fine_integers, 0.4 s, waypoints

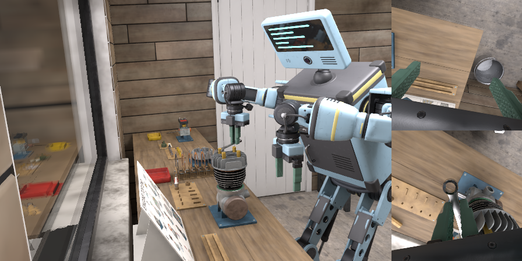R 388 -221 280, 1 -3 -100, -35 94 -3, 12. L 508 205 264, 0 -1 -100, 34 94 -1, 110. Base. Camera 1253 959 672, -48 -84 -23, -86 51 -6
38793,-22119,27960,-5537,30898,-518,1203,50817,20487,26356,5371,30946,-136,11000,0,0,0

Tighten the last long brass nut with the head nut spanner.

38076,-20108,28167,-4041,31124,-104,23,50688,20761,26366,5369,30928,-175,11000,6,18,4
